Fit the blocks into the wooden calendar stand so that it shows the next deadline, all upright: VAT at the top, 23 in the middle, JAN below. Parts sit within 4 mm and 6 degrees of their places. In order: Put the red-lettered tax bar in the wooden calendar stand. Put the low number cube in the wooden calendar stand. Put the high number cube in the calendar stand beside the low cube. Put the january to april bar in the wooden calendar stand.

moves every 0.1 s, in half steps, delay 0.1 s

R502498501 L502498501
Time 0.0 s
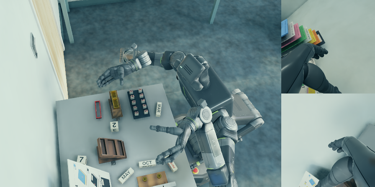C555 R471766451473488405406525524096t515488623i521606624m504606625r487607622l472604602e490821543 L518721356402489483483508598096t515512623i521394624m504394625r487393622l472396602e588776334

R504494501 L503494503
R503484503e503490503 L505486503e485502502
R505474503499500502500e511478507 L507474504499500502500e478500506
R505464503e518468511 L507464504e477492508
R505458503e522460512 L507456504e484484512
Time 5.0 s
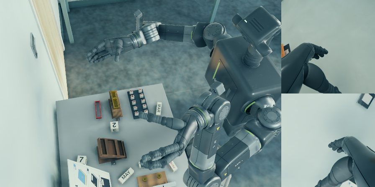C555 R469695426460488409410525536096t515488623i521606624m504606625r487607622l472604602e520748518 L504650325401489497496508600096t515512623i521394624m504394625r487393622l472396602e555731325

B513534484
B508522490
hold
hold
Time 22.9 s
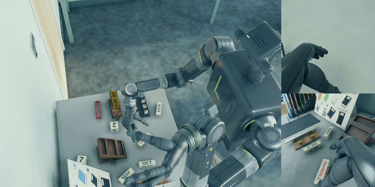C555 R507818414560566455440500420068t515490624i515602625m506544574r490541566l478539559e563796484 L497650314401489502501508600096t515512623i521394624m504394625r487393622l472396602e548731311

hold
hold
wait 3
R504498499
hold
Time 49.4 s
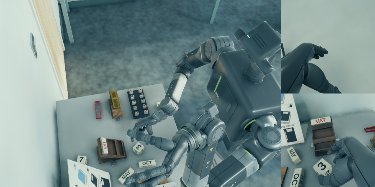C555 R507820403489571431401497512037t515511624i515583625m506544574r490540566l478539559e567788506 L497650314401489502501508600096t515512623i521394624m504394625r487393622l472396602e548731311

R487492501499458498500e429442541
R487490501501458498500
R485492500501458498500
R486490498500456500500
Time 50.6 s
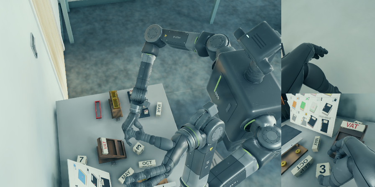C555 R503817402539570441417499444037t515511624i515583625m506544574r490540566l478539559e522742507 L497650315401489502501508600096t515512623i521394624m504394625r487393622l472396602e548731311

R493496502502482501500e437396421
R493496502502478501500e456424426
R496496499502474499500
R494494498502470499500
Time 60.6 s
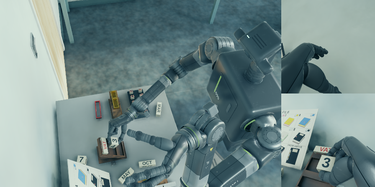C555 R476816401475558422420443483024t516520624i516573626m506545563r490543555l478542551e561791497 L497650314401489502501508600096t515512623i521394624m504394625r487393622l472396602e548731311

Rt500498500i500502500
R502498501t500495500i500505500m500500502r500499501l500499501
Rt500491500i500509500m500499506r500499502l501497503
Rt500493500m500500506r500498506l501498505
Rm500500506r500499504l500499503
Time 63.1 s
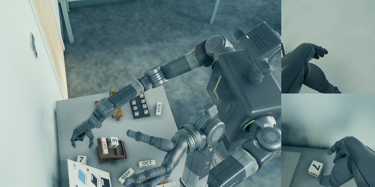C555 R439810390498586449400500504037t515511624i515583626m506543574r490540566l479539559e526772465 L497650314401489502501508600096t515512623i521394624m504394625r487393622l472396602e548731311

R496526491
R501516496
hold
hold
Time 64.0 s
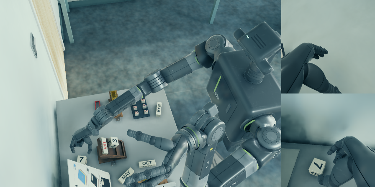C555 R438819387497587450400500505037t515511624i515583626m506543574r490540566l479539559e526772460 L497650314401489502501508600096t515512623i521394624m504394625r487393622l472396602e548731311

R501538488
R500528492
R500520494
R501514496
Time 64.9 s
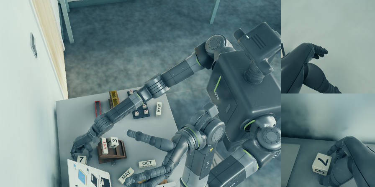C555 R437828384497587450400499506037t515511624i515583626m506543574r490540566l479539559e527771452 L497650314401489502501508600096t515512623i521394624m504394625r487393622l472396602e548731311

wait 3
Rt500505500i500496500
hold
Ri500495500
Rt500504500i500495500
Rt500504500i500494500
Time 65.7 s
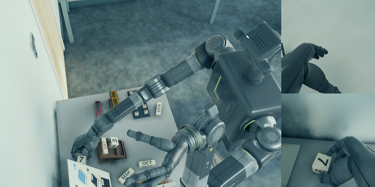C555 R437828384497587450400499506031t515515624i515579626m506543574r490540566l479539559e527771452 L497650314401489502501508600096t515512623i521394624m504394625r487393622l472396602e548731311

Ri500494500
Rt500504500i500494500
Rt500504500i500493500
Rt500501500i500498500
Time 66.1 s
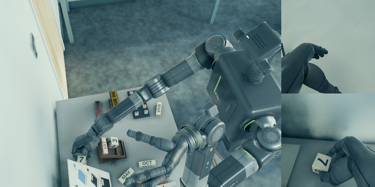C555 R437828384497587450400499506024t515519624i515572626m507543574r490540566l479539559e527771452 L497650314401489502501508600096t515512623i521394624m504394625r487393622l472396602e548731311

Rt500506499i501492498r500500499
Rt501513497i502486496m500500497r500500497l500500498
Rt502518496i503482495l501500497
Rm500500497r500500497
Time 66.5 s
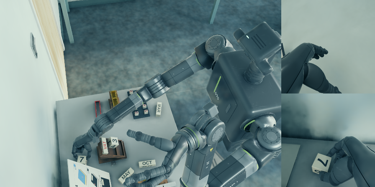C555 R437828384497587450400499506022t515520624i515569625m507543572r490540564l479539558e527771452 L497650314401489502501508600096t515512623i521394624m504394625r487393622l472396602e548731311

Rt501519496m500500497r500500497l501501497
Rm500500497r500500497
Rm500500497r500500497l500500498
Rt502518496i502483495m500500497r500500497l500500498
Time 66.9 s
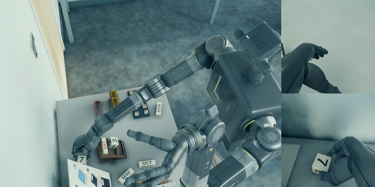C555 R437828384497587450400499506021t515520624i516569625m507543568r490540560l479540555e527771452 L497650314401489502501508600096t515512623i521394624m504394625r487393622l472396602e548731311

R501492502
R503476505m500500497r500501497l500501498
R504454509502498501500e496496530
R515428514507494506500e493502548
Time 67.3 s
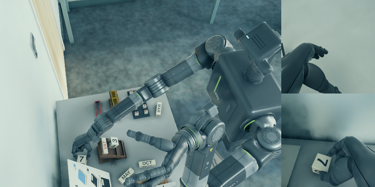C555 R438825384497587451400499506021t515520624i516569625m507543565r490541557l479540552e526771455 L497650314401489502501508600096t515512623i521394624m504394625r487393622l472396602e548731311

R526410519511488511500m500501498r499501499l500501499e496504561
R539406523519482515500e499504566
R547406525524478519500e497498565
R551412524527476522500t502518496m500501499r500502499e496494561
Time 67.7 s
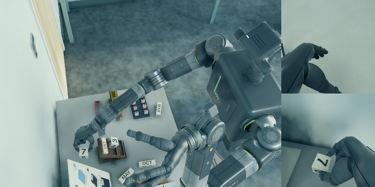C555 R442810388493591458400491497022t515520624i516569625m507544563r490542556l478541551e526772464 L497650314401489502501508600096t515512623i521394624m504394625r487393622l472396602e548731311

R552420522527476524500e495490557
R554432523527476524500
R552444522527476522500
R551454524527474522500
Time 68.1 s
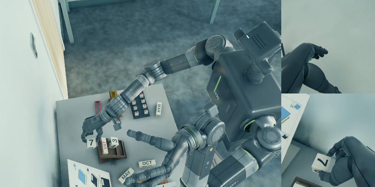C555 R453794394482595475406476477022t515520624i516569625m507545562r490543556l478541551e526770478 L497650314401489502501508600096t515512623i521394624m504394625r487393622l472396602e548731311

R551464524527474522500
R553474525527476522500
R553482525527476522500
R551488524525476521500
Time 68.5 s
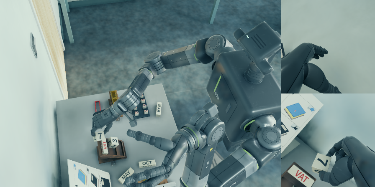C555 R463789399470595489415469457022t515520624i516569625m507545562r490543556l478541551e527769487 L497650314401489502501508600096t515512623i521394624m504394625r487393622l472396602e548731311

R551494524525476523500
R553498525527476524500
R555500525527476524500e509486542
R553500525527476522500
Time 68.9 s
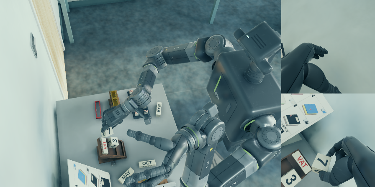C555 R472788404456590500429465438022t515520624i516569625m507545562r490543556l478541551e529767495 L497650314401489502501508600096t515512623i521394624m504394625r487393622l472396602e548731311

R553502525527476522500
R553508525527476522500
R555514525527476524500
R553520525527476524500
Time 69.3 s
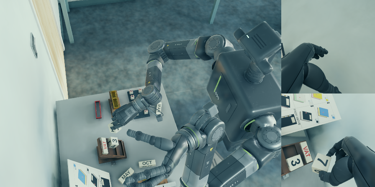C555 R481789408444583506444468424022t516520624i516569625m507545562r490543556l478541551e531766501 L497650314401489502501508600096t515512623i521394624m504394625r487393622l472396602e548731311

R551528524527478522500
R553538527527478522500
R553548527527476522500
R553560527525476523500
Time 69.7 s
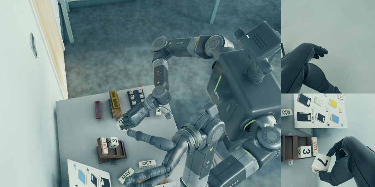C555 R491796414429570511463477410022t516520624i516569625m507545562r490543556l478541551e538766510 L497650314401489502501508600096t515512623i521394624m504394625r487393622l472396602e548731311

R551572526525476523500e537508531
R553582527527476524500e538512527
R549582526525478521500e536512520
R544584522522482518500t502518496i501483496e534518513
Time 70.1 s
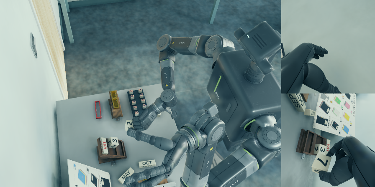C555 R500811419418556510481489402022t516520624i516569625m507545562r490543556l478541551e545769515 L497650315401489502501508600096t515512623i521394624m504394625r487393622l472396602e548731311

R533580517517486513500
R520566510510492509500
R509550505505496503500
R504534501
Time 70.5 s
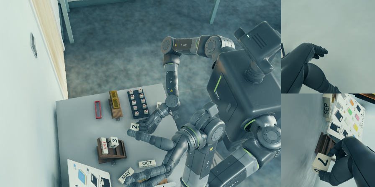C555 R505824421414550508488496401022t517520624i514570625m507545562r490543556l478541551e550772515 L497650315401489502501508600096t515512623i521394624m504394625r487393622l472396602e548731311

R502524501
R502518501
R502512501
R500506500
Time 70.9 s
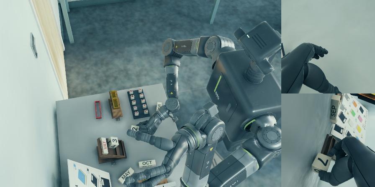C555 R505829421414550508488496401022t517520624i514570625m507545562r490543556l478541551e551774514 L497650315401489502501508600096t515512623i521394624m504394625r487393622l472396602e548731311

hold
hold
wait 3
R501500498
Rt500518496
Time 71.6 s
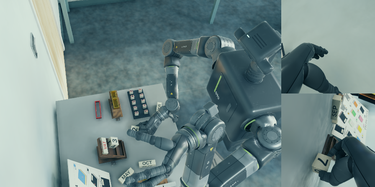C555 R505829421414550508488496401022t516520624i514570625m507545562r490543556l478541551e551774514 L497650315401489502501508600096t515512623i521394624m504394625r487393622l472396602e548731311

hold
hold
Rt501513498i502486497
R500498500t501504499i501495499
Rt500499500i500501500
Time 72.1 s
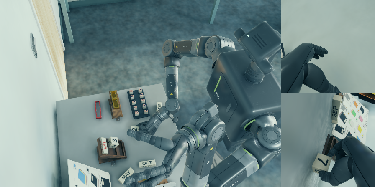C555 R505829421414550508488496401024t515519624i514571626m507545562r490543556l478541551e551774514 L497650315401489502501508600096t515512623i521394624m504394625r487393622l472396602e548731311

Rt500499500
Rt500499500i500502500
Rt500498500i500502500
Rt500495500i500507500m500499502r500499501l500499501
Rt500491500i500511500m500499506r500499502l501498503
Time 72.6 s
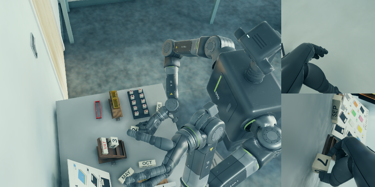C555 R505829421414550508488496401028t515517624i514574626m507545563r490543556l478541551e551774514 L497650315401489502501508600096t515512623i521394624m504394625r487393622l472396602e548731311

Rt500494500m500500507r500498506l501498505
Ri501505500m500500506r500499504
Ri501501500m500500506r500497504
Rr500499505l500500502
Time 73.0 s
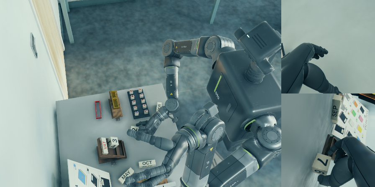C555 R505829421414550508488496401038t515511624i515583626m507544571r490541561l479539556e551774514 L497650315401489502501508600096t515512623i521394624m504394625r487393622l472396602e548731311

R504496501
R513484499m500500501l500500502
R523470498498500499500l500500502
R532456498493504494500
